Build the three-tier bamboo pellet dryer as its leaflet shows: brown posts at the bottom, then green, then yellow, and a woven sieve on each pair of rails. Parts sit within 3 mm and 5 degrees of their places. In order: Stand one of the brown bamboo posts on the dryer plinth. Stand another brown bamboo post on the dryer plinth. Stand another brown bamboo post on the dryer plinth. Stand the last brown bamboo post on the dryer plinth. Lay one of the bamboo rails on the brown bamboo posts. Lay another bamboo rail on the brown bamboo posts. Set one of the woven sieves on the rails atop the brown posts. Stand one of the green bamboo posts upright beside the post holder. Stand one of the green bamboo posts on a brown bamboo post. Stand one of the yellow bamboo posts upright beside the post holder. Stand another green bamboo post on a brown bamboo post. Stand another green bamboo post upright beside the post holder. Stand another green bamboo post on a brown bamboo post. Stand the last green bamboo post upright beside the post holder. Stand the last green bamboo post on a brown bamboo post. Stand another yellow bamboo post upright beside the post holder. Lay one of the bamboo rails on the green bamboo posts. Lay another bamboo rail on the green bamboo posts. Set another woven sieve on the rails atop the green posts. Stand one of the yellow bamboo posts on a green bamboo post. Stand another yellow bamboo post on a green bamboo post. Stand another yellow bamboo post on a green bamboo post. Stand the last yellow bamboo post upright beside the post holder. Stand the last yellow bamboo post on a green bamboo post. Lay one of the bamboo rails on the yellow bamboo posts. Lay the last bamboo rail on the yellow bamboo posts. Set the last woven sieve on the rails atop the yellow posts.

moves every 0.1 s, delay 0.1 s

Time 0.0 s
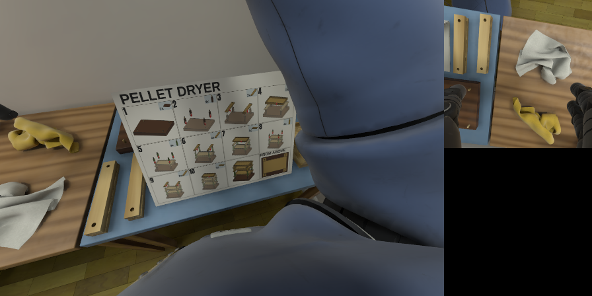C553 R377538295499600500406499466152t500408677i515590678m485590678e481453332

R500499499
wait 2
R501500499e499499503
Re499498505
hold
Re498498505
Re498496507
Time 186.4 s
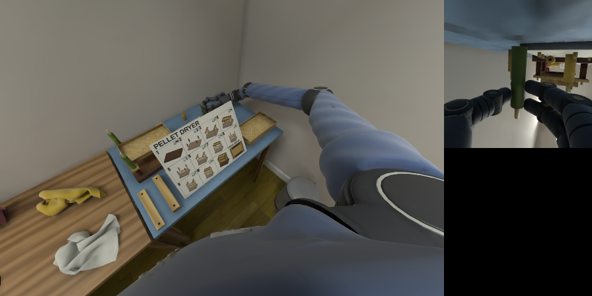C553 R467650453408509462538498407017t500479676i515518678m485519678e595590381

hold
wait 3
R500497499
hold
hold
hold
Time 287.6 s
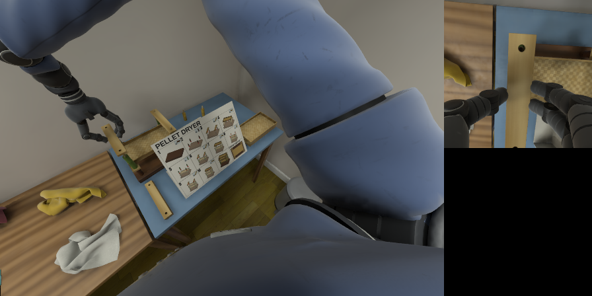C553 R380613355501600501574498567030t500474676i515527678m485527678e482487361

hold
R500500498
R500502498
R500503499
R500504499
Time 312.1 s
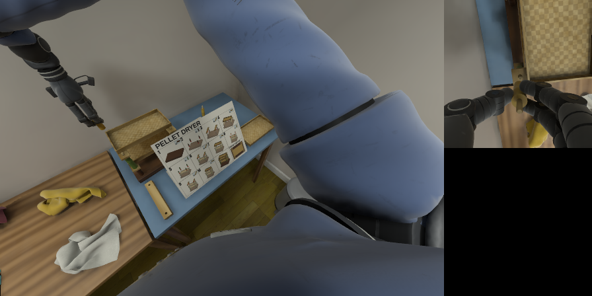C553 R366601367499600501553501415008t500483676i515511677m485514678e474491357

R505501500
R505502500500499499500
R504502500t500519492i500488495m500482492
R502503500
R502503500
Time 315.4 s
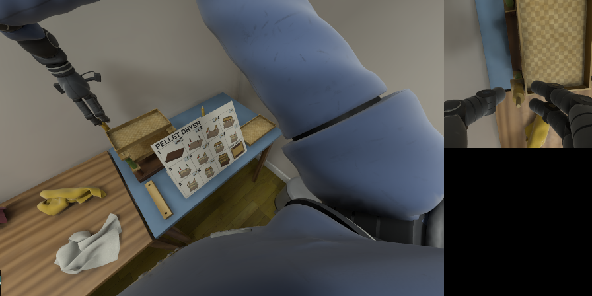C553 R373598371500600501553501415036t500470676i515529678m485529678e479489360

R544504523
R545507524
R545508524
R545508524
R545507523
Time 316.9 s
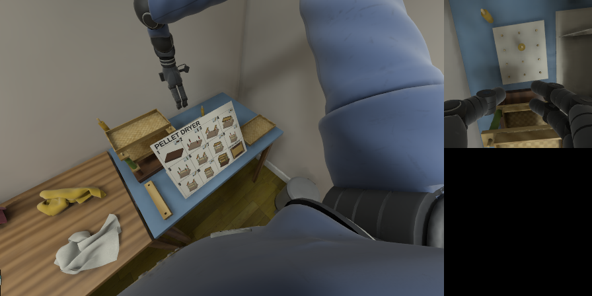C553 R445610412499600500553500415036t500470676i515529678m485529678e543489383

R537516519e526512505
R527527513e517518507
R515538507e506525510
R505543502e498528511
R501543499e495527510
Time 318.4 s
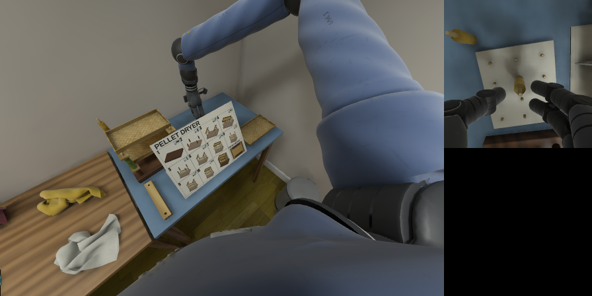C553 R459645421500600500553500415036t500470676i515529678m485529678e552509390

R500521498
R499514498t500503501i500495500m500495500
R499506498t500504501m500494500
R499502498t500504500i500495500
Rt500506500i500495500m500494500
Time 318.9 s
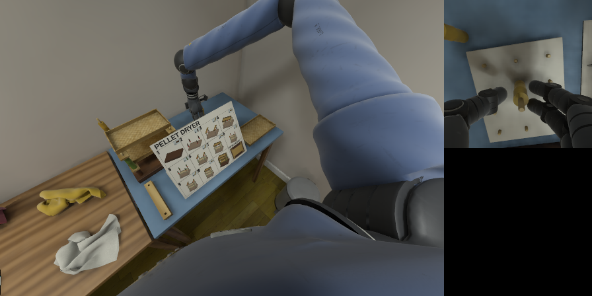C553 R459654421500600500553500415029t500473677i515525678m485524678e550516392

Rt500506500i500495500m500494500
R500499499i500495500m500494500
Rt500506500i500495500m500494500
Rt500506500i500495500m500494500
Rt500506500i500495500m500494500
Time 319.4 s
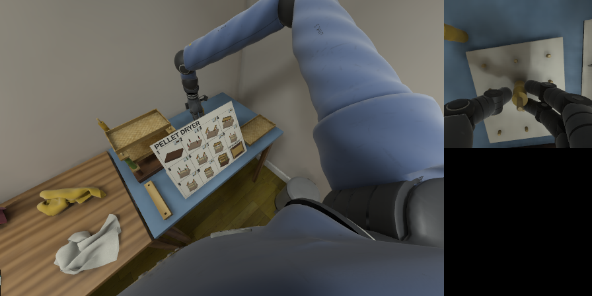C553 R459655421500600500553500415015t500480677i515518678m485517679e550516392

Rt500502499i500499499m500498499
Rt500508496i500493497m500494497
Rt500516492i500487494m500488494
Rt500521490i500483493m500484493
hold
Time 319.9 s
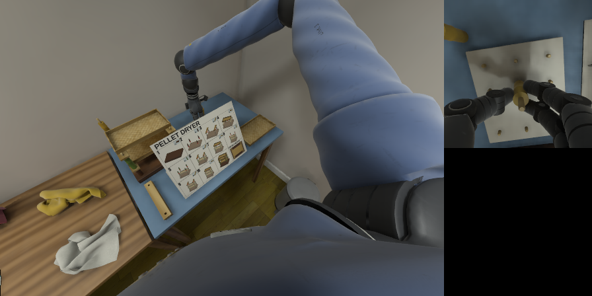C553 R459655421500600500553500415010t500483676i515517678m485514678e550516392

hold
R499489499
R499479499
R500467499e503483496
R500460499e504477494
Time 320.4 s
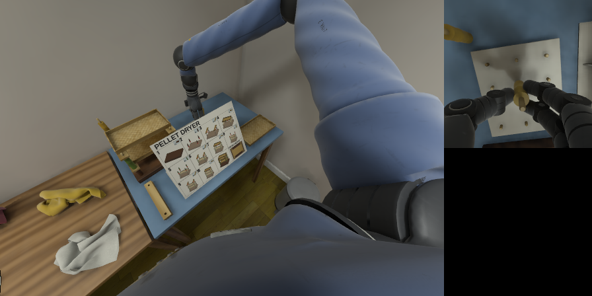C553 R459649421500600500553500415008t500484676i515517678m485513677e551514391

R499451499e505473492
R499446499e505471490
R497444497i500482493m500488495e503470489
R495444493e500471489
R490446487e496473489
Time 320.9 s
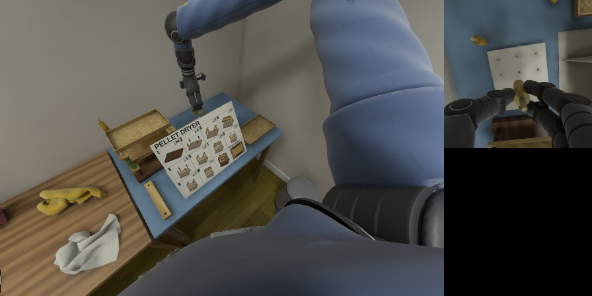C553 R458622420500600501553501415007t500485675i515517678m485511677e555497386

R485450481e492475489
R478456474e486477490
R474463468499500499500
R470474462
R468482459
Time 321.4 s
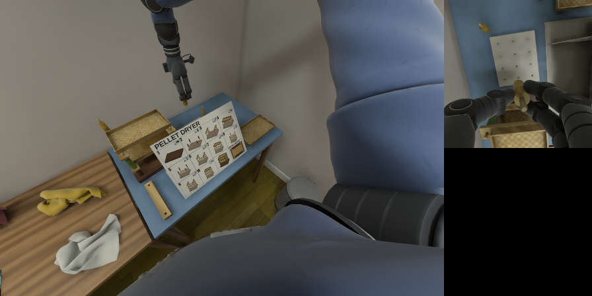C553 R448598407500600500553500415007t500485675i515517678m485511677e551483380

R466490457
R465495456e469496496
R465499456499499499500
R466500455
R466501455
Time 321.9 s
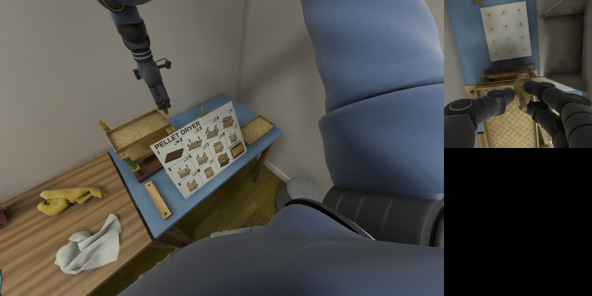C553 R430595384502600500553499415007t500485675i515517678m485511677e536479377

R466500456
R465500455e463502492
R465500455499500499500e462501490
R465500455e462503490
R465501456e462504490
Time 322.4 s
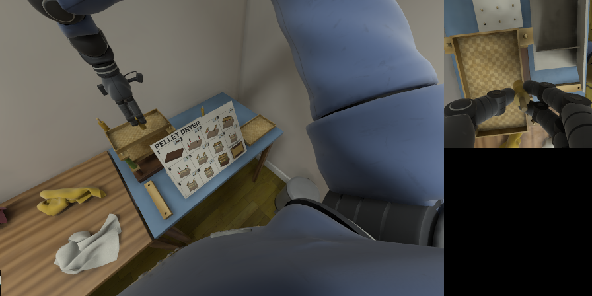C553 R412595360503600499553498415007t500485675i515517678m485511677e516479373

R466502457
R467502458
R471502463500500500500
R478503471
R486505481t500518492i500481492m500489496
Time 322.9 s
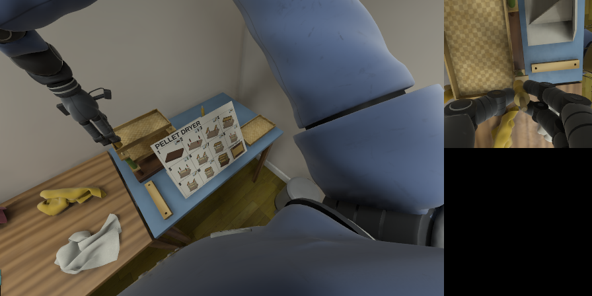C553 R395597339503600499553497415007t500485675i515517678m485511677e496481366

R494507491
R499504497
hold
R500499499
hold
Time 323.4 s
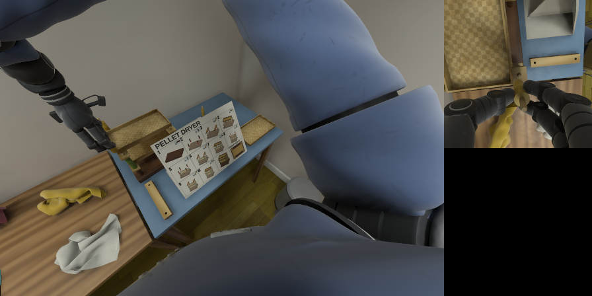C553 R393600335503600499553497415007t500485675i515517678m485511677e491483364

hold
hold
R501499499499500500500
R502499500
R503500502499500500500
R504500502498500499500
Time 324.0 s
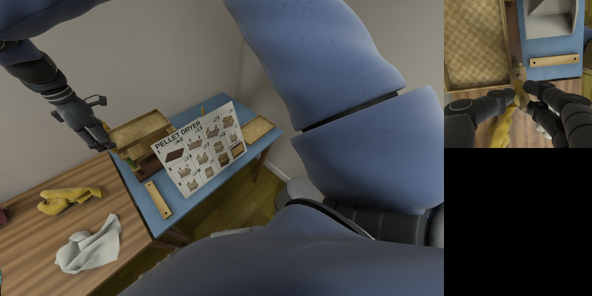C553 R393600336503600498553497415007t500485675i515517678m485511677e492483365

R504500501
R503500501499500500500
R502501501498500500500
R502502501
R502504500
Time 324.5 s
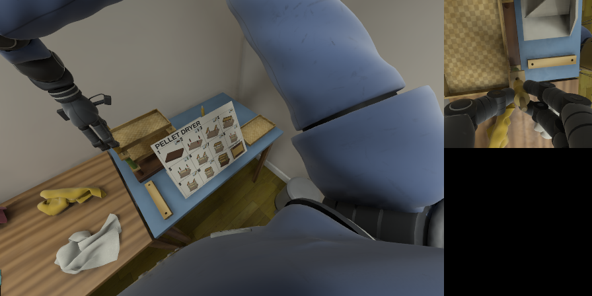C553 R395601337504600494553493416007t500485675i515517678m485511677e494485367

R501504499
R500504498
R499504498e497502500
R499505499e497502500
R499504499
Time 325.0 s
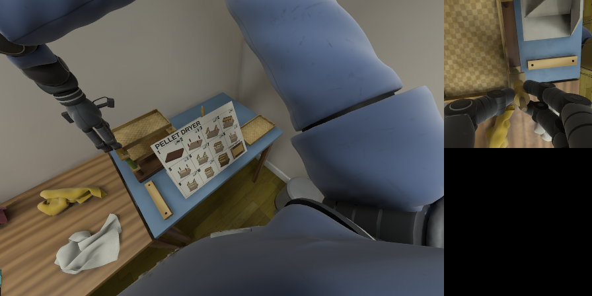C553 R396604337504600494553493416007t500485675i515517678m485511677e494486368

R500504499
R500504499
R500504499
R500504498
R500505498
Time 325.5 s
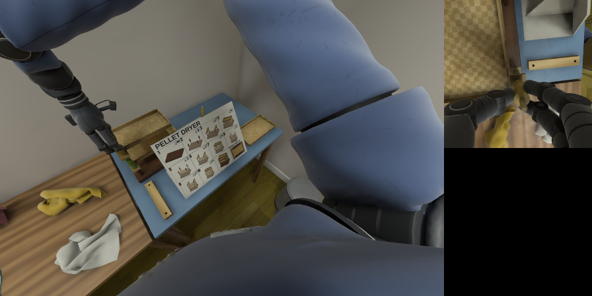C553 R396606337504600494553493416007t500485675i515517678m485511677e494488368

R500505499
R500503499
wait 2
Rt500517492i500480491
hold
Rt500509497i500490496m500495498
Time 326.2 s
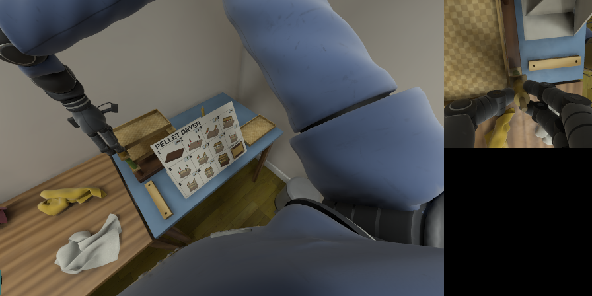C553 R396608337504600494553493416007t500485675i515517678m485511677e493489369

Rt500501500i500500501m500500501
R499498499t500499500i500502500m500502500
Rt500497500i500503500m500503500
Rt500497499i500503499m500504499
Rt500492500i500507500m500511500
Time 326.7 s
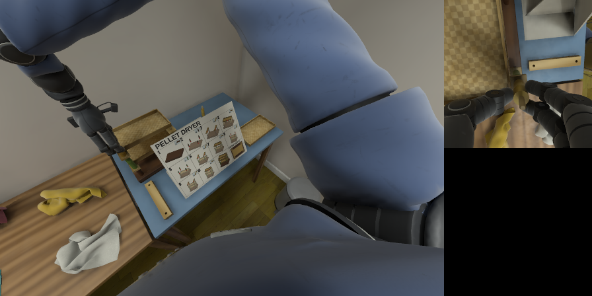C553 R396608337504600494553493416013t500482676i515520678m485514677e493489369

Rt500488500i500512499m500516500
R500499498t500490501i500507500m500512501
hold
hold
R500489499
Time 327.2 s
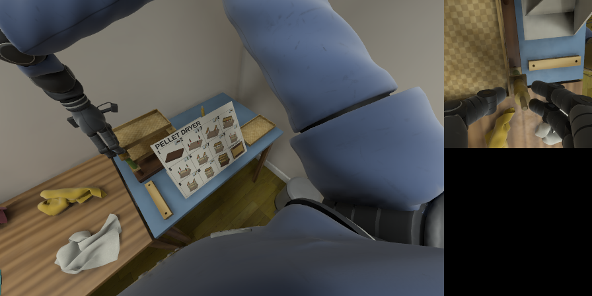C553 R396608337504600494553493416036t500470677i515529678m485528678e493489369

R500477500
R501467502
R504465506e510471487
R510475516e515468487
R516488527e519482498
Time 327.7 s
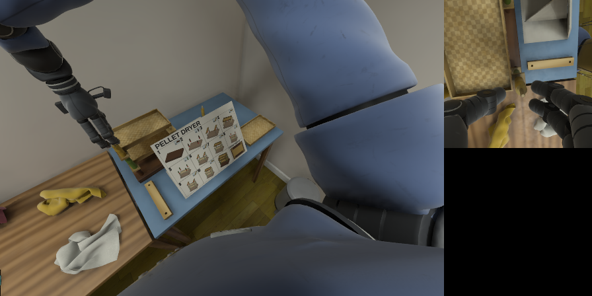C553 R397594340503600494553493416036t500470677i515529678m485528678e497480366

R521501537e523498510
R525510544e526506515
R526514545501500500500e526508515
R526513543e525508513
R526512542e524508512
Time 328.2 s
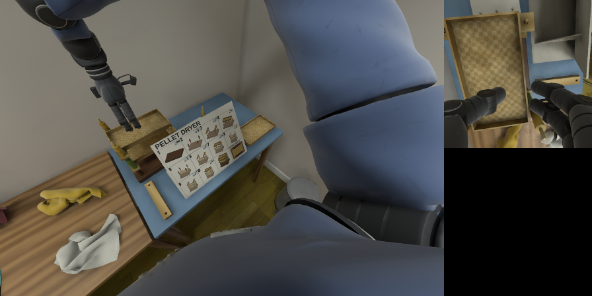C553 R410598362503600494553493416036t500470677i515529678m485528678e510477369

R525512543502500501500e523509512
R525512544e523511513
R526513544e523517515
R526513545
R526513545502500500500
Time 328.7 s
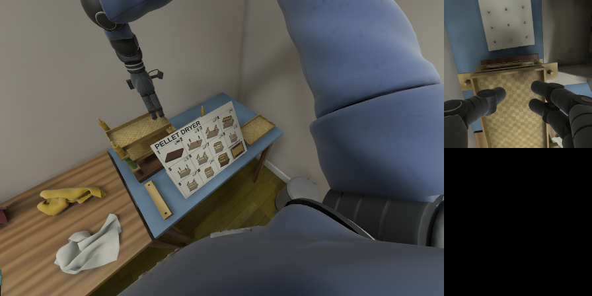C553 R424605387502600495553495416036t500470677i515529678m485528678e524482377

R525512544
R525512542
R526512544
R525512544502501501500
R526513544e512511507
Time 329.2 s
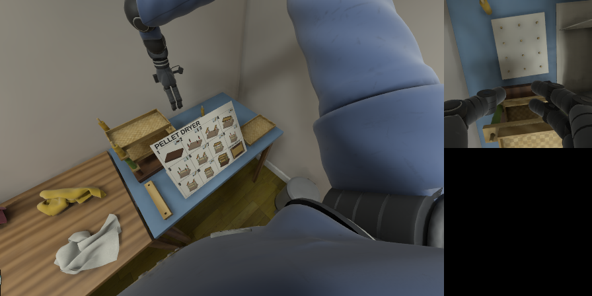C553 R438612412502600496553496415036t500470677i515529678m485528678e533488381

R526513544
R525512544
R525512543502500500500
R525512544e508520508
R525512544502500501500e510529512
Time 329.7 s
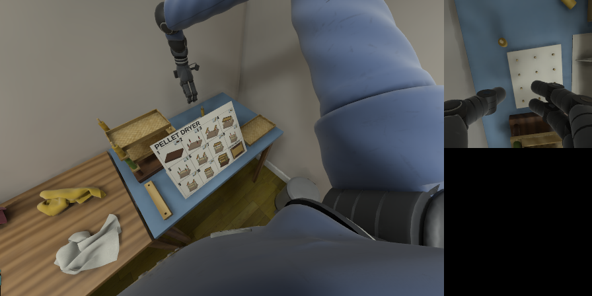C553 R452620437501600498553498415036t500470677i515529678m485528678e539494385

R524516542e509533512
R522521536e502530510
R515530525
R507535513502500500500
R501532503e499531508
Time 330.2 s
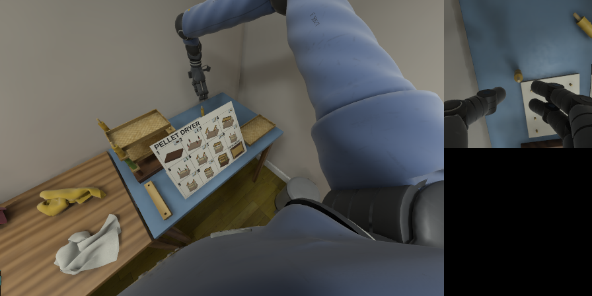C553 R463633456500600498553498415036t500470677i515529678m485528678e542508389

R500522499e501528507
R500510498e500518504
Re498509502
hold
hold
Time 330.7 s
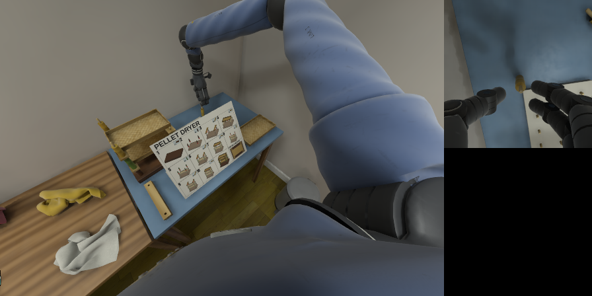C553 R463642457500600500553500415036t500470677i515529678m485528678e544518392

hold
R499499499
hold
R498499499
hold
hold
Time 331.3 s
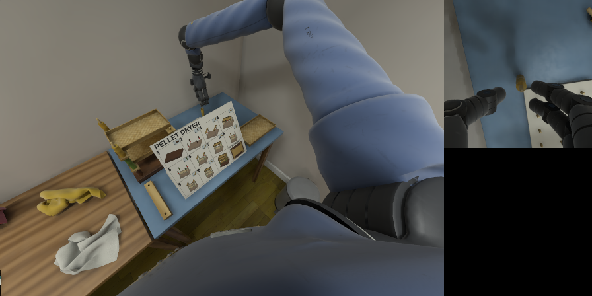C553 R462642457500600500553500415036t500470677i515529678m485528678e543518392

hold
R500507497
R500517496
R500526496
R500528498501499500500
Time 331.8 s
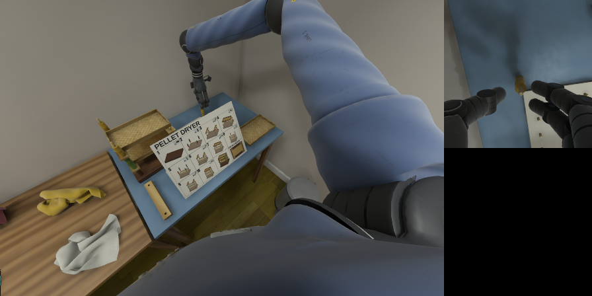C553 R463647456500600499553500415036t500470677i515529678m485528678e543520393

R500524498
R500515498t500504500i500496500m500496500
R500506499t500505500i500495500m500495500
R500502499t500505500m500495500
Rt500505500i500495500m500495500
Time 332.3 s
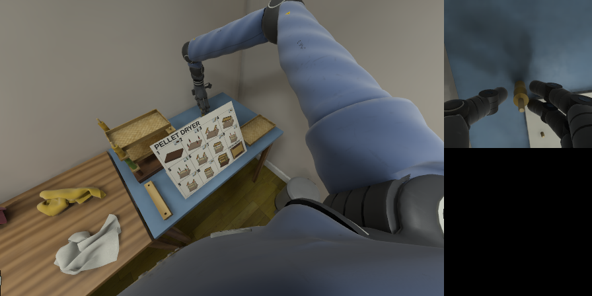C553 R463657456500600500553500415029t500474677i515525678m485525678e542527394

Rt500505500i500495500m500495500
Rt500505500m500495500
Rt500505500i500495500m500495500
Rt500505500i500495500m500495500
Rt500505500i500495500m500495500
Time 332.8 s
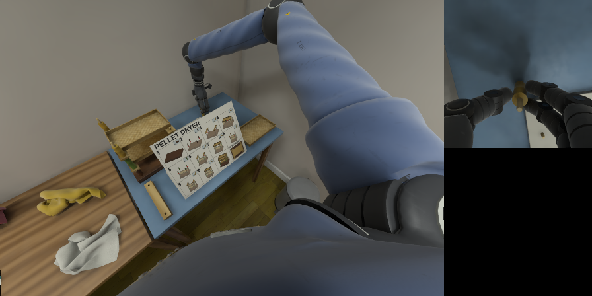C553 R463657456500600500553500415016t500481677i515519678m485518678e543527394

Rt500501500i500495500m500495500
Rt500504498i500497499m500497499
Rt500512494i500492496m500491496
R500498498t500521491i500487494m500487494
Rt500521490i500485493m500486493
